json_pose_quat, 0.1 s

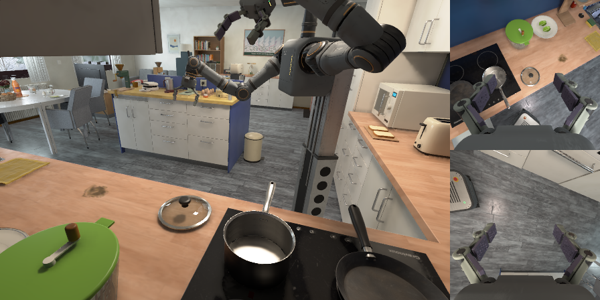R 632 -222 1141, 25 19 -95, 96 -16 22, 106. L 446 463 1453, 57 37 -73, 63 -77 9, 106. Camera 519 1104 1428, -9 -91 -40, -100 9 3
{"right": {"position": [0.632, -0.222, 1.141], "rotation": [0.009, 0.744, 0.649, 0.160], "gripper": 0.106}, "left": {"position": [0.446, 0.463, 1.453], "rotation": [0.082, -0.872, -0.326, -0.356], "gripper": 0.106}}

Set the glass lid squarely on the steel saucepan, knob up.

{"left": {"position": [0.455, 0.466, 1.449], "rotation": [0.077, -0.869, -0.328, -0.363]}}
